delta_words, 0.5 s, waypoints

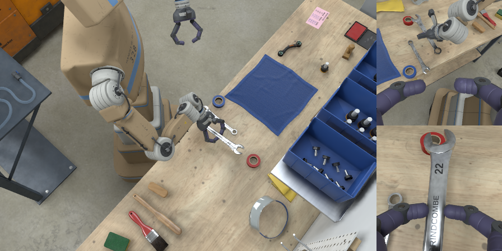R 69 1539 552, 55 71 -44, -62 0 -79, 17, tips 0 -20 130, 0 13 130. L -58 1259 864, 13 68 -72, -93 -17 -32, 32, tips 0 25 129, 0 -23 130. Camera 1609, -4 93 37, 100 5 0

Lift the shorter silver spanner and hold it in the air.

R right 116 near 74 ccw 35 close 14t500516490i500477484 L right 86 down 76 near 151 tipaway 3 ccw 22 tipright 8 open 1t500499500i500499501
